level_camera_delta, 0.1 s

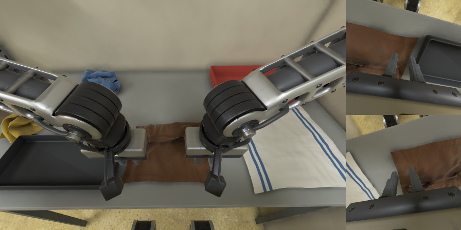R 81 353 163, 0 99 11, -100 0 0, 28. L -107 351 159, 0 99 12, -100 1 -1, 26. Base. Head 0 49. Camera 417, 0 75 66, 100 0 0

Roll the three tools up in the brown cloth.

R501506486495500500500 L499506487494500500500 B500500500 E500501
